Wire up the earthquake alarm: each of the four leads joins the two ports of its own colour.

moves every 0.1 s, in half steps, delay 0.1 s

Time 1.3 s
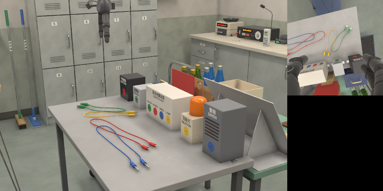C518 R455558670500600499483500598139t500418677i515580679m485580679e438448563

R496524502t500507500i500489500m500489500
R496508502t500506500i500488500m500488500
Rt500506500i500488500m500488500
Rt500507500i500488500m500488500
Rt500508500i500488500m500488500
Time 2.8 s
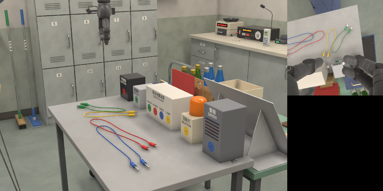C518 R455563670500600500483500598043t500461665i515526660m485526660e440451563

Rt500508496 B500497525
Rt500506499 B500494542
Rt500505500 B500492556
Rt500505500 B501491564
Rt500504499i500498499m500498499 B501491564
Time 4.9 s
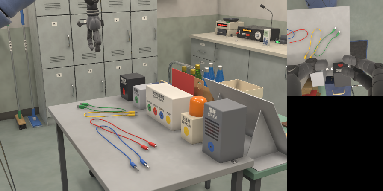C518 R441581691502600505471496595031t500472659i515526660m485526660e459462584

R562586430508524497500
R562586430508524497500
R562586430506524496500e546564428
R560586429506522496500e539560429
R560586431509522495500e535562428
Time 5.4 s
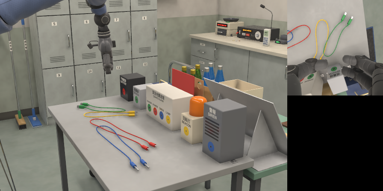C518 R458604672506599511492490599031t500472659i515526660m485526660e473478565

R560586431509524495500e533568427
R559584433508522497500e528566429
R554582440505518498500
R545576447503512497500
R533564461
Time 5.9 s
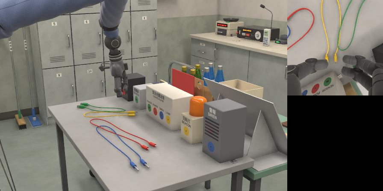C518 R474627655511598515510484598031t500472659i515526660m485526660e481494547

R523548475501502498500e510536476
R510526487e504518489
R501506496
hold
hold
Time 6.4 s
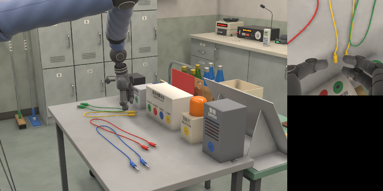C518 R480638649513598516513483598031t500472659i515526660m485526660e483501542

hold
hold
R497522503t500503500i500499500m500499500
R496546505t500509497i500495498m500495498
R497556507t500504499i500498499m500498499
R499546508t500508497i500494498m500494498e507536516
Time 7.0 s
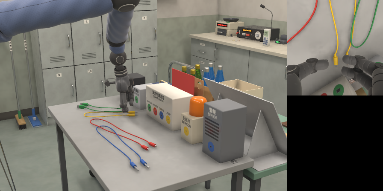C518 R479643649513598516513483598027t500476658i515525660m485525660e483505543

R500538506t500497501i500500501m500500501e505524509
R499528504t500501500i500497500m500497500
R499516502t500495502i500502501m500502501
Ri500501501m500501501
Rt500496502
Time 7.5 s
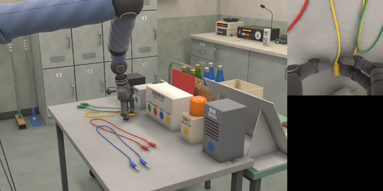C518 R480652650513598515513483598020t500479657i515521659m485521659e484510546

hold
Rt500502502i500496500m500496500
R498502499t500503502i500495500m500495500
Rt500503502
Rt500503501i500495500m500495500
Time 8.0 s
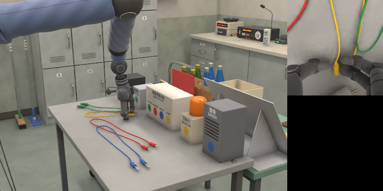C518 R480652650513598515513483598018t500479657i515520660m485520660e484510547

Ri500495500m500495500
Rt500502501i500495500m500500501
Rt500503501i500495500m500502500
Rt500503501i500495500
Rt500503501i500495500
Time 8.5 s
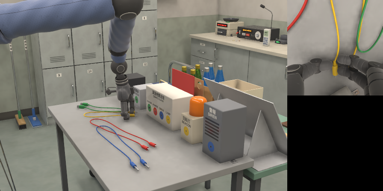C518 R480652650513598515513483598009t500483658i515513660m485517660e484510547

R497500501t500500501i500495500
Rt500498501i500495500
Ri500495500
Ri500494500
Rt500508497i500494496m500493497
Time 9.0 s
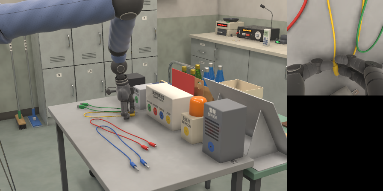C518 R480652651513598515513483598006t500484658i515507661m485518660e484510546

R496498499t500506498i500496497m500495498
R499480497
R501456492498498499500t500505498
R514440469489488500500i500495497m500495498e492454482
R527440442482478502500t500506497m500494498e488446480
